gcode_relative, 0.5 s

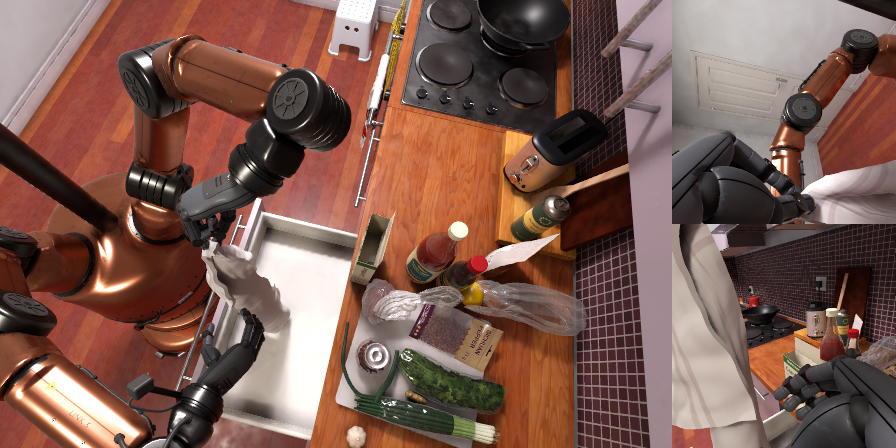R 410 181 1200, -80 17 -57, 18 98 4, 45, tips 13 11 105, 18 68 105, 3 68 105, -10 69 102. L 344 226 1369, 34 -35 -87, 36 91 -23, 0, tips 17 -32 105, 14 -44 106, 5 -38 53, -9 -36 47. Camera 549 261 1833, -29 24 -93, 52 85 6

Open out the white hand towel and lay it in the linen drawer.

T1 G91 G1 X0.0 Y0.0 Z0.0 A0.0 B0.0 C0.0 S45.7
T2 G91 G1 X0.0 Y0.0 Z0.0 A0.0 B0.0 C0.0 S0.2
